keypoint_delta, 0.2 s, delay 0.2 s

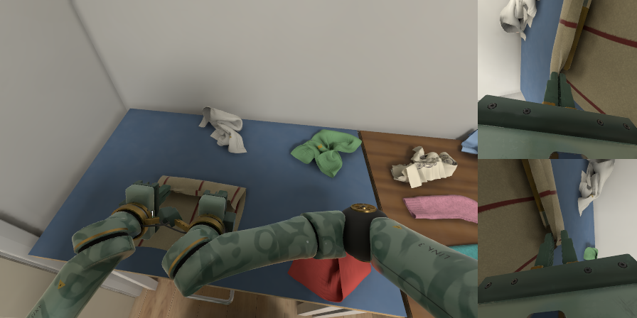R -41 478 250, 13 57 81, 10 -82 56, 14. L -185 480 274, 14 58 81, -9 82 -57, 2. Base. Head 0 52. Camera 1306, 0 79 62, 100 0 0

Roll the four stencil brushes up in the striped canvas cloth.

R500502499499498501499498501 L500502500499503498500495503 B500500500 E500500
